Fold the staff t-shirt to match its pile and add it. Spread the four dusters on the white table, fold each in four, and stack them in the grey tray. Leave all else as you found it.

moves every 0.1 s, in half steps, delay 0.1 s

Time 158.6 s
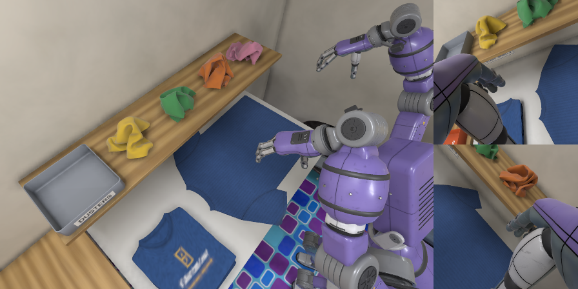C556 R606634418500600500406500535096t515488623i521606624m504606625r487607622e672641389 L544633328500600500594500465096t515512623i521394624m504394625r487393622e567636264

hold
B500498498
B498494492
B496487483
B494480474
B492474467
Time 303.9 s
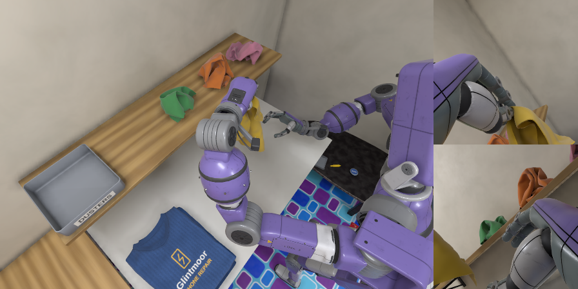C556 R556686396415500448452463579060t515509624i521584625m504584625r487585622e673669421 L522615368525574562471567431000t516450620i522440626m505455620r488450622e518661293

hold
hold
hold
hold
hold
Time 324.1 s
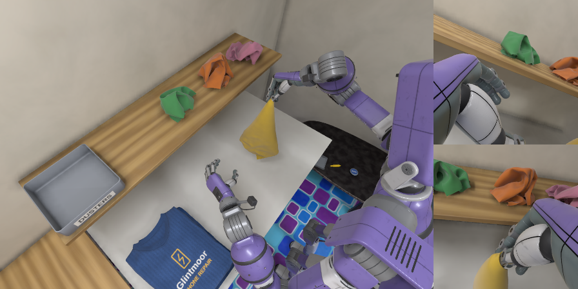C556 R548647396468593481449500586000t515548624i522556627m504551627r487547622e621654415 L507681346530541586589522459055t515488625i521418625m504418625r487418622e550713248

L511562506530504499500e576544510
L515570507531504501500e579542516
L518576510534504501500e580540526
L521580513531504501500e577538540
L521582516531504501500
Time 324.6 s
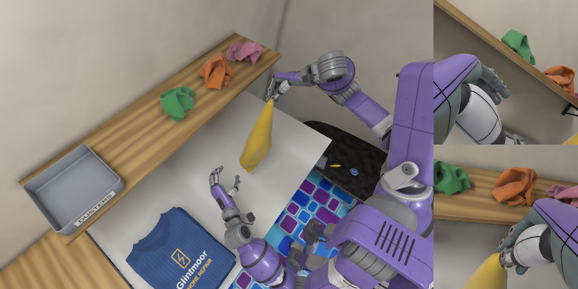C556 R548647396468593481449500586000t515548624i522556627m504551627r487547622e621654415 L511698348533516593588530463055t515488625i521418625m504418625r487418622e569724251

L519566515527504502500
L515548510518504502500e534514539
L508528506510502502500e514504514
hold
hold
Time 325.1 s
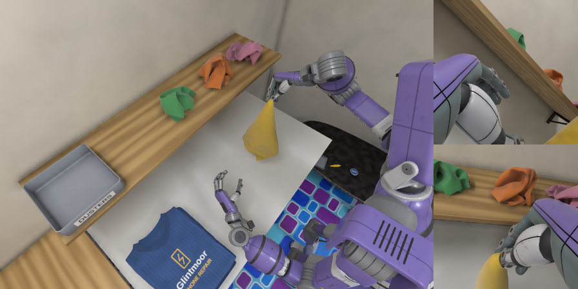C556 R548647396468593481449500586000t515548624i522556627m504551627r487547622e621654415 L515710351535500594587537467055t515488625i521418625m504418625r487418622e582730262

hold
hold
hold
hold
hold
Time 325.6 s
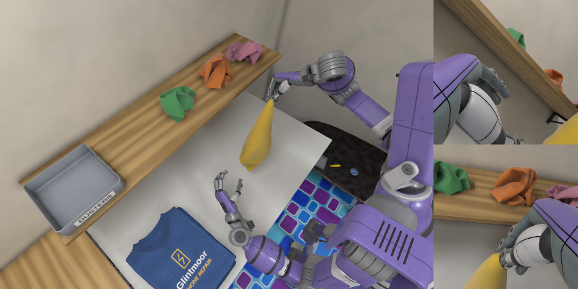C556 R548647396468593481449500586000t515548624i522556627m504551627r487547622e621654415 L515710351535500594587537467055t515488625i521418625m504418625r487418622e582729261

hold
hold
hold
hold
hold
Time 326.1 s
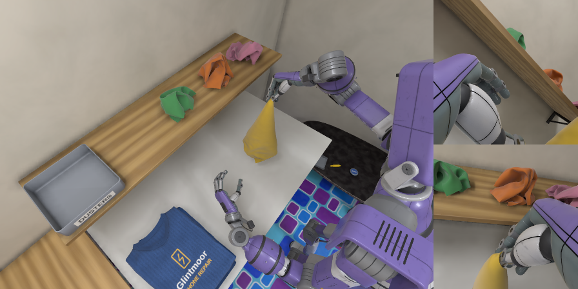C556 R548647396468593481449500586000t515548624i522556627m504551627r487547622e621654415 L515710351535500594587537467055t515488625i521418625m504418625r487418622e582729261

hold
hold
hold
hold
hold
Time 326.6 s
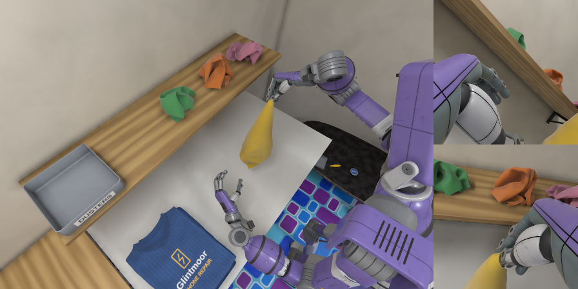C556 R548647396468593481449500586000t515548624i522556627m504551627r487547622e621654415 L515710351535500594587537467055t515488625i521418625m504418625r487418622e582729261

hold
hold
hold
hold
hold
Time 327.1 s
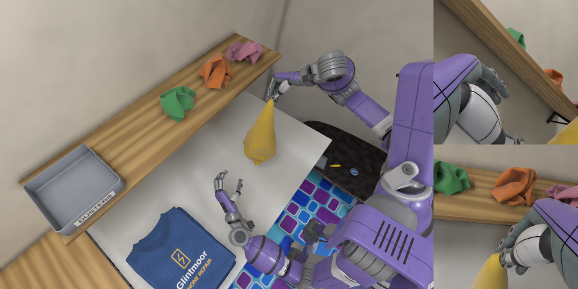C556 R548647396468593481449500586000t515548624i522556627m504551627r487547622e621654415 L515710351535500594587537467055t515488625i521418625m504418625r487418622e582729261

hold
hold
hold
hold
hold
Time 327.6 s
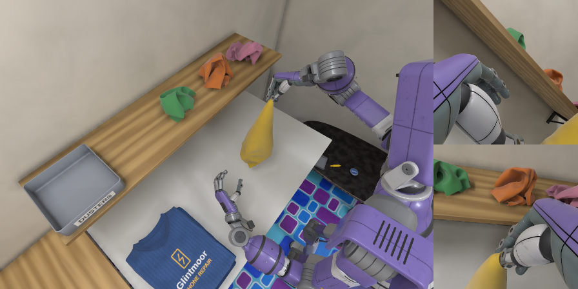C556 R548647396468593481449500586000t515548624i522556627m504551627r487547622e621654415 L515710351535500594587537467055t515488625i521418625m504418625r487418622e582729261

hold
hold
hold
hold
hold
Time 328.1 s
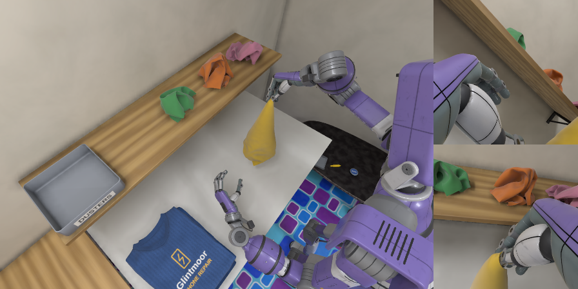C556 R548647396468593481449500586000t515548624i522556627m504551627r487547622e621654415 L515710351535500594587537467055t515488625i521418625m504418625r487418622e582729261

hold
hold
hold
hold
hold
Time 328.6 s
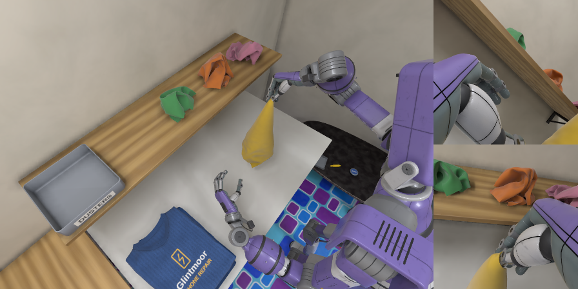C556 R548647396468593481449500586000t515548624i522556627m504551627r487547622e621654415 L515710351535500594587537467055t515488625i521418625m504418625r487418622e582729261

hold
hold
hold
hold
hold
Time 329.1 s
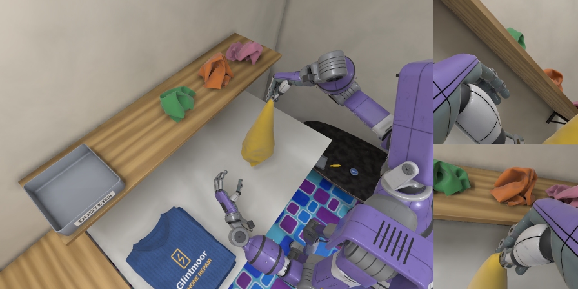C556 R548647396468593481449500586000t515548624i522556627m504551627r487547622e621654415 L515710351535500594587537467055t515488625i521418625m504418625r487418622e582729261

hold
hold
hold
hold
hold
hold
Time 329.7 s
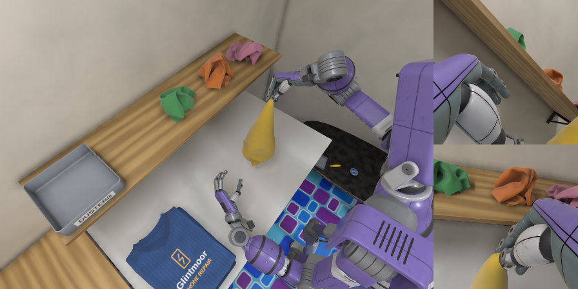C556 R548647396468593481449500586000t515548624i522556627m504551627r487547622e621654415 L515710351535500594587537467055t515488625i521418625m504418625r487418622e582729261

hold
hold
hold
hold
hold
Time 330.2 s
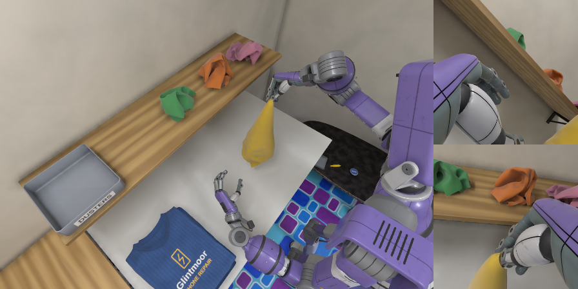C556 R548647396468593481449500586000t515548624i522556627m504551627r487547622e621654415 L515710351535500594587537467055t515488625i521418625m504418625r487418622e582729261

hold
hold
hold
hold
hold
